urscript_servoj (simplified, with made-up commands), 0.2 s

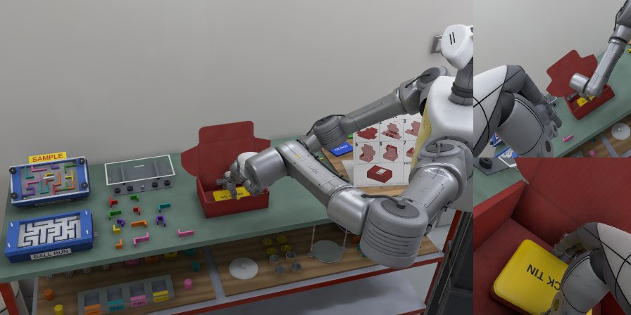R joints 53 12 -71 47 24 -80 115, 746 -154 23, -1 0 -100, 53 -85 0, 84, tips 10 -5 133, 25 95 135, 7 96 135, -11 97 131. L joints 73 94 -69 128 116 -32 -19, 557 261 434, 13 -23 -97, -48 84 -26, 0, tips 22 -47 87, 19 -52 134, 7 -47 80, -11 -43 71. Torso joints 919. Base. Camera 294 1310 1274, 23 -79 -57, -96 -29 1
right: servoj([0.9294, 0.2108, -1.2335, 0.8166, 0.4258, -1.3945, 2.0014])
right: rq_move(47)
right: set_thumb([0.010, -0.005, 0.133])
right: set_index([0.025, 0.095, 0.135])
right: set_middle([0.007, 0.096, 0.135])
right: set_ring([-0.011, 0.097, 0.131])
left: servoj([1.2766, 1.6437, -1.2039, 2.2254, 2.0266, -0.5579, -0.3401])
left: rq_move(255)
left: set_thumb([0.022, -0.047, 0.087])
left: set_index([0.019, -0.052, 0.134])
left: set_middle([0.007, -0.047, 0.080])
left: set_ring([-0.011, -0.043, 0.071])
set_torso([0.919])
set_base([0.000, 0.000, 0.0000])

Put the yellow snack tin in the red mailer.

right: servoj([0.9266, 0.2071, -1.2365, 0.8063, 0.4213, -1.3838, 2.0045])
right: rq_move(85)
right: set_thumb([0.006, 0.009, 0.135])
right: set_index([0.025, 0.087, 0.136])
right: set_middle([0.007, 0.092, 0.135])
right: set_ring([-0.010, 0.094, 0.131])
left: servoj([1.2770, 1.6429, -1.2041, 2.2256, 2.0260, -0.5576, -0.3392])
left: set_thumb([0.022, -0.048, 0.086])
left: set_index([0.019, -0.051, 0.135])
left: set_middle([0.006, -0.047, 0.080])
left: set_ring([-0.011, -0.043, 0.072])
set_base([0.000, 0.000, 0.0002])
